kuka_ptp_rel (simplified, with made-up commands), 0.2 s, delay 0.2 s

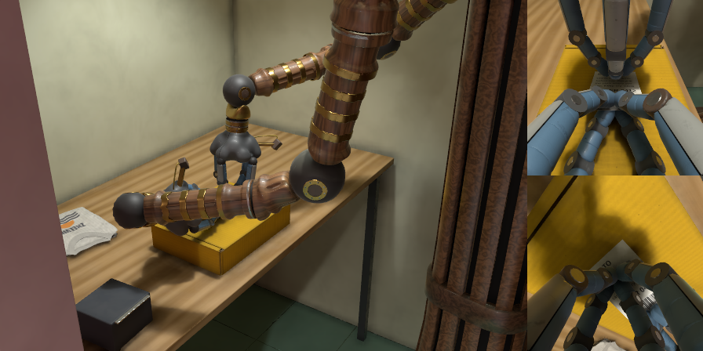R joints 16 49 -95 82 54 -74 -29, 576 115 105, -2 14 -99, -16 98 14, 0, tips 0 -8 178, 14 0 180, 0 9 180, -13 0 180. L joints -21 10 57 74 54 -108 25, 563 197 110, 15 -92 -38, -66 -37 66, 1, tips 0 10 179, 11 0 179, 0 -11 179, -11 -1 180. Torso joints 596. Base. Camera -461 1039 829, 64 -64 -43, -71 -70 -1

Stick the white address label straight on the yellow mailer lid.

R: PTP_REL {A1 -0.18, A2 -0.24, A3 -0.02, A4 -0.59, A5 -0.13, A6 0.39, A7 -0.26}
R: SET_thumb({thumb_x 0.0, thumb_y -1.0, thumb_z -0.3})
R: SET_ring({ring_x -0.1, ring_y 1.1, ring_z 0.7})
L: GRIP(0.0)
